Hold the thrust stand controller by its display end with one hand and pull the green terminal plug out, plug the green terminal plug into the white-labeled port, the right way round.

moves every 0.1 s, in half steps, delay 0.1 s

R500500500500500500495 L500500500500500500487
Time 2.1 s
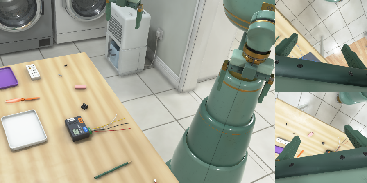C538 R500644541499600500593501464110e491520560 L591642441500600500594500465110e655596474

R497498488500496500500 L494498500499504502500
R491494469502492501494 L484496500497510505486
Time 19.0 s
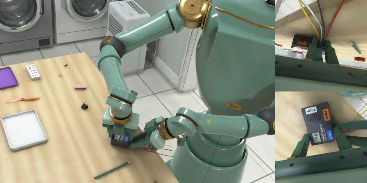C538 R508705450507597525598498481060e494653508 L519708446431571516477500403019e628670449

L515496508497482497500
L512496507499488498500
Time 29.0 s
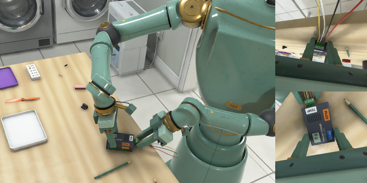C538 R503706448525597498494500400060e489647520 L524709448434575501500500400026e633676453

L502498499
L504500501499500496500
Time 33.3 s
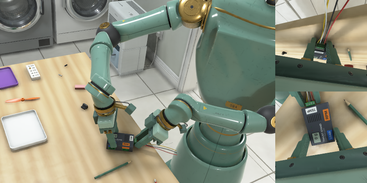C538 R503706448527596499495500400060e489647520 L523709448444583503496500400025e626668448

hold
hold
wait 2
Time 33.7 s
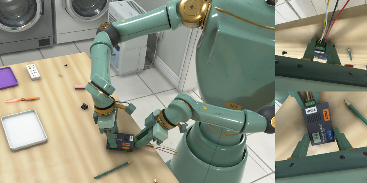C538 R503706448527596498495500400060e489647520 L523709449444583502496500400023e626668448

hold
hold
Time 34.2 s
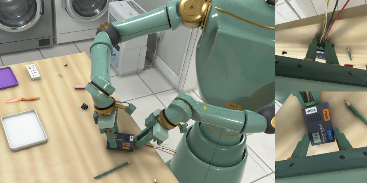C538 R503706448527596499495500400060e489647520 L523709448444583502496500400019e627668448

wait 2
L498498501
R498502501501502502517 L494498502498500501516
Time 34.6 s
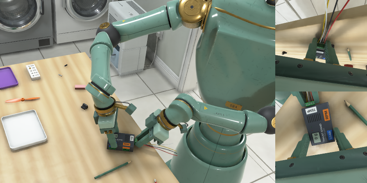C538 R503706448527596499495500400060e489647520 L524709448444583502496500400019e627668448

hold
L496498501
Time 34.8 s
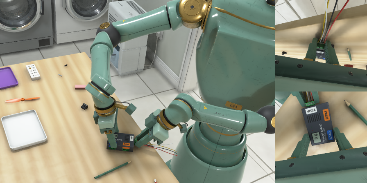C538 R503706448527596499495500400064e489647520 L523709448444583502496500400027e626668448

hold
R500494500 L502496499
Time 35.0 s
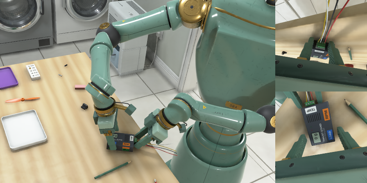C538 R503706448526596499494500400077e489647520 L523709449444583502496499400035e626667448

R496480499 L510486499
R492464500 L520470498
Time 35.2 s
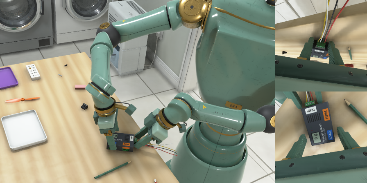C538 R503705448526596499494500400077e489647520 L523708448443582502496499400035e627668447

R486442502e492480502 L531450500
R482428503 L537436498
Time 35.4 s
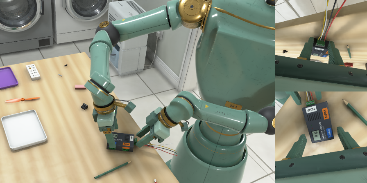C538 R502702448526596499494500400077e489646520 L525706448443582502496499400035e628668447

R484428500 L535438499
R488440501 L529448500e514492475
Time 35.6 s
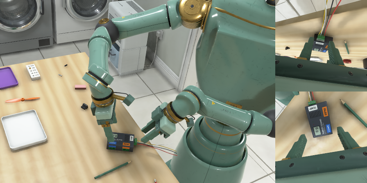C538 R500695448526596498494500400077e488643521 L529699448443582502496499400035e630669444

R492456500 L520460498
R494470502 L513472501
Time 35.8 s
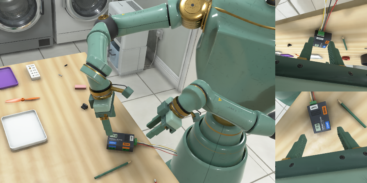C538 R499688448526597498494500400077e487640521 L532693448443582502496499400035e632668441

R498486501 L506486500
hold
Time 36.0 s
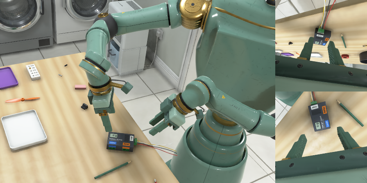C538 R498685448526596499494500400077e486638521 L533690448443582502496499400035e633667440

hold
hold
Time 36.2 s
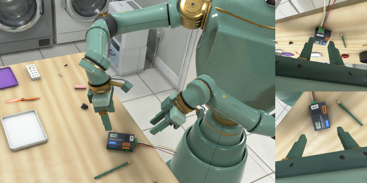C538 R498684448526596499494500400077e486638520 L533690448443582502496499400035e633667440

R501498502
hold
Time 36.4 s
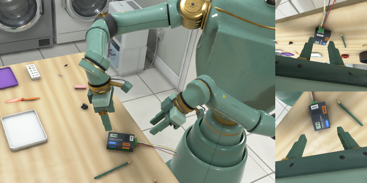C538 R498684448526596499494500400077e486638520 L533690448443582502496499400035e633667440

hold
hold
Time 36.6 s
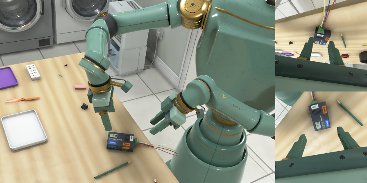C538 R498684448526596499494500400077e486638520 L533690448443582502496499400035e633667440

hold
hold
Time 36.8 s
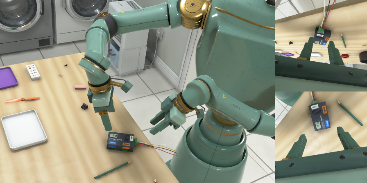C538 R498684448526596499494500400077e486638520 L533690448443582502496499400035e633667440

done
